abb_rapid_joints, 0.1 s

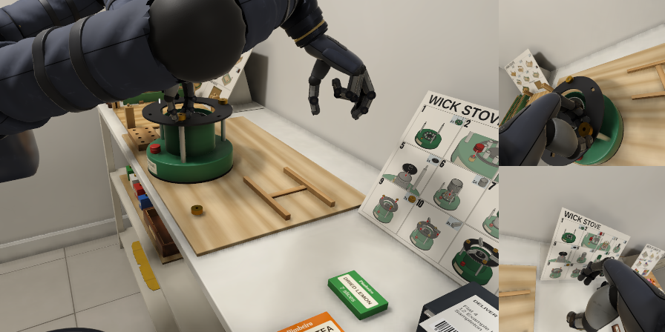R joints 117 50 -106 93 71 -87 80, 609 -330 262, 0 1 -100, 77 -64 0, 56, tips 15 11 124, 24 82 125, 6 82 126, -10 40 66, -21 39 60. L joints 112 11 -100 116 77 -99 129, 441 -2 185, 1 -1 -100, -90 -44 -1, 17, tips 15 -29 124, 24 -61 126, 6 -61 125, -10 -43 56, -22 -42 50. Torso joints 631. Base. Camera 103 -832 479, 49 76 -43, 85 -53 2
T_ROB_R: MoveAbsJ [117.0,50.2,-106.1,93.2,71.0,-87.3,80.4], vmax, fine, tool0;
T_ROB_R: g_MoveTo 55.8;
T_ROB_R: Set_thumb [15.0,11.2,124.3];
T_ROB_R: Set_index [23.7,81.9,125.3];
T_ROB_R: Set_middle [6.1,82.2,125.5];
T_ROB_R: Set_ring [-9.7,40.4,66.2];
T_ROB_R: Set_little [-21.1,38.7,59.7];
T_ROB_L: MoveAbsJ [111.7,10.7,-100.1,115.6,77.2,-98.8,128.7], vmax, fine, tool0;
T_ROB_L: g_MoveTo 17.2;
T_ROB_L: Set_thumb [14.7,-28.7,124.5];
T_ROB_L: Set_index [24.3,-61.3,125.5];
T_ROB_L: Set_middle [6.5,-60.5,125.3];
T_ROB_L: Set_ring [-10.1,-43.4,55.7];
T_ROB_L: Set_little [-22.0,-42.2,50.4];
Set_torso [630.5];
Set_base [0.0,0.0,0.0];

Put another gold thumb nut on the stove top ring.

T_ROB_R: MoveAbsJ [117.0,50.1,-106.1,93.1,71.0,-87.3,80.4], vmax, fine, tool0;
T_ROB_R: Set_thumb [15.0,11.0,124.3];
T_ROB_R: Set_index [23.6,82.1,125.3];
T_ROB_R: Set_middle [6.0,82.3,125.5];
T_ROB_R: Set_little [-20.8,38.6,59.8];
T_ROB_L: MoveAbsJ [111.6,11.3,-100.2,116.3,76.3,-97.8,127.2], vmax, fine, tool0;
T_ROB_L: g_MoveTo 2.3;
T_ROB_L: Set_thumb [17.7,-44.7,120.5];
T_ROB_L: Set_index [22.1,-52.8,122.9];
T_ROB_L: Set_middle [5.6,-54.5,122.6];
T_ROB_L: Set_ring [-10.4,-42.8,55.9];
T_ROB_L: Set_little [-21.5,-41.7,50.8];
